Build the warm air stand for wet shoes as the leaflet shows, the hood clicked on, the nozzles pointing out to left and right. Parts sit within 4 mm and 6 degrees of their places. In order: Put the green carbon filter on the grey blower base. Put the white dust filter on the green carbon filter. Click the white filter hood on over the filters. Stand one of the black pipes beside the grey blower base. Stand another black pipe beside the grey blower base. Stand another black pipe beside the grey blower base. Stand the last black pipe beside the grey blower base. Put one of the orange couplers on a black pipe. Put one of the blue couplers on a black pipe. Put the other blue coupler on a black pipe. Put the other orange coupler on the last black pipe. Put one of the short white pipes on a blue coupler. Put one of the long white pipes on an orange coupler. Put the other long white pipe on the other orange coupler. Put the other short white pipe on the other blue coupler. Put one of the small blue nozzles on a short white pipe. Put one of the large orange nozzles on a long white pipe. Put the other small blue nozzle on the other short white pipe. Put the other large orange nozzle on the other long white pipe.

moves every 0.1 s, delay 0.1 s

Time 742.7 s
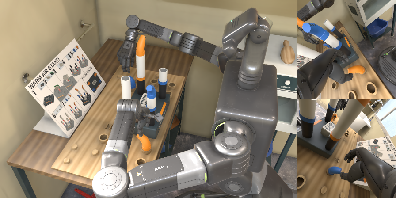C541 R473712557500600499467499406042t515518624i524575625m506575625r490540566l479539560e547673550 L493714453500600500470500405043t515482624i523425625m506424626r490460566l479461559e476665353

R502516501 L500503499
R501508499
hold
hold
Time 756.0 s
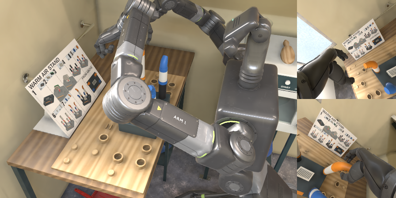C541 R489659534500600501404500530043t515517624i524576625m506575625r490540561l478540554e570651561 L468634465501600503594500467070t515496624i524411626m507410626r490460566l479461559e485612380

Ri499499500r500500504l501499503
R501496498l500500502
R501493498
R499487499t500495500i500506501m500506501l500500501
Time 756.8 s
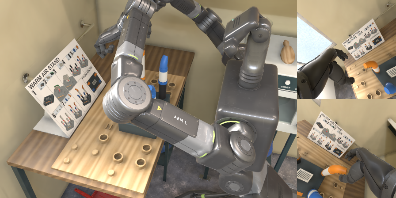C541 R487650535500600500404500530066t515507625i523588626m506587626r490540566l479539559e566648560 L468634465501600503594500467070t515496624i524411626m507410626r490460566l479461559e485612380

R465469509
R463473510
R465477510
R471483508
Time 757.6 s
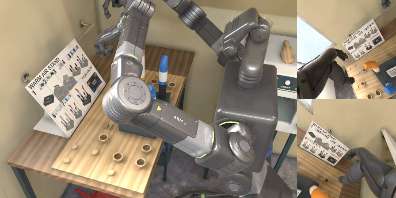C541 R464634542501600500404500530070t515504625i523589625m506589625r490540566l479539559e545636548 L468634465501600503594500467070t515496624i524411626m507410626r490460566l479461559e485612380

R499498499
hold
hold
hold
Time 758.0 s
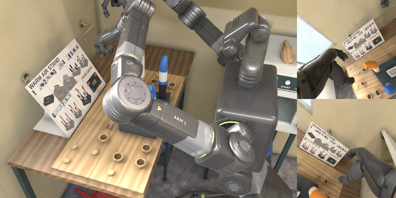C541 R463634542500600500404500529070t515504625i523589625m506589625r490540566l479539559e545635548 L468634465501600503594500467070t515496624i524411626m507410626r490460566l479461559e485612380

hold
R501498498
hold
hold
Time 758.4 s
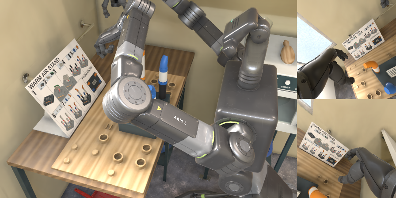C541 R463634542500600500404500529070t515504625i523589625m506589625r490540566l479539559e545636548 L468634465501600503594500467070t515496624i524411626m507410626r490460566l479461559e485612380

hold
hold
hold
hold
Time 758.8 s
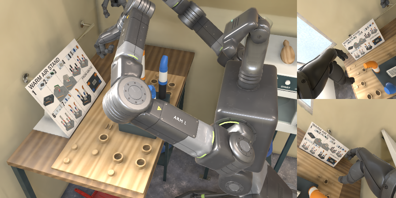C541 R463634542500600500404500529070t515504625i523589625m506589625r490540566l479539559e545635548 L468634465501600503594500467070t515496624i524411626m507410626r490460566l479461559e485612380

done
